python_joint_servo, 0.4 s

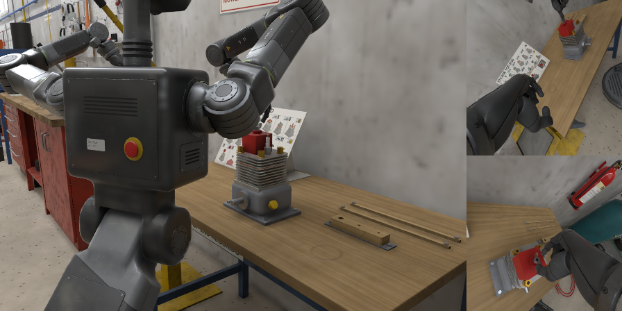R joints 136 16 -117 106 -70 103 -28, 410 -119 1051, 0 0 -100, 22 -98 0, 14, tips 15 27 124, 16 67 125, 6 44 70, -10 40 65, -21 39 59. L joints 139 76 -110 96 125 -83 -37, 412 363 1113, 0 0 -100, -50 87 0, 12, tips 17 -28 106, 17 -67 108, 6 -43 74, -10 -40 66, -21 -39 59. Torso joints 253. Base. Camera -688 -572 1233, 87 42 -24, 43 -90 -1
right.servo_j([2.378, 0.278, -2.034, 1.852, -1.223, 1.792, -0.488])
right.gripper.move(0.014)
right.move_thumb(0.015, 0.027, 0.124)
right.move_index(0.016, 0.067, 0.125)
right.move_middle(0.006, 0.044, 0.070)
right.move_ring(-0.010, 0.040, 0.065)
right.move_little(-0.021, 0.039, 0.059)
left.servo_j([2.419, 1.331, -1.920, 1.678, 2.189, -1.443, -0.638])
left.gripper.move(0.012)
left.move_thumb(0.017, -0.028, 0.106)
left.move_index(0.017, -0.067, 0.108)
left.move_middle(0.006, -0.043, 0.074)
left.move_ring(-0.010, -0.040, 0.066)
left.move_little(-0.021, -0.039, 0.059)
torso.move(0.253)
base.move(0.000, 0.000, 0.000)

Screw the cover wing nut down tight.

right.servo_j([2.383, 0.567, -1.933, 2.187, -1.639, 1.510, -1.199])
right.gripper.move(0.015)
right.move_thumb(0.015, 0.026, 0.124)
right.move_middle(0.006, 0.044, 0.073)
right.move_little(-0.021, 0.040, 0.059)
left.servo_j([2.421, 1.331, -1.919, 1.677, 2.189, -1.445, -0.637])
left.move_index(0.017, -0.066, 0.108)
left.move_middle(0.006, -0.043, 0.073)
left.move_ring(-0.010, -0.041, 0.065)
left.move_little(-0.021, -0.040, 0.059)
